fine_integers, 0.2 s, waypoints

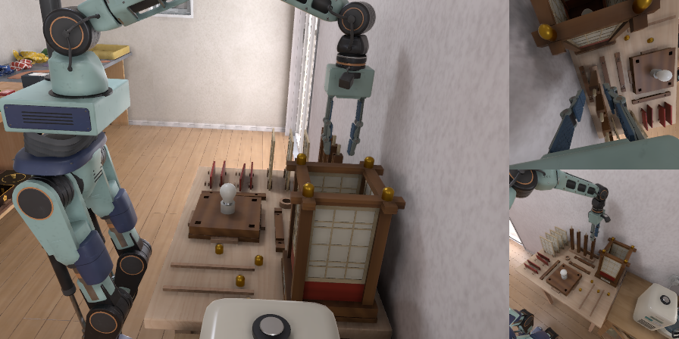R 673 -107 270, 0 0 -100, -100 1 0, 44. Base. Camera 473 -1001 601, 0 91 -41, 100 2 4
67327,-10685,27045,22151,-22266,89,4356,0,0,0

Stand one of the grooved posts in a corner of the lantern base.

67279,-10739,23785,22140,-22291,108,4357,-10,-4,1
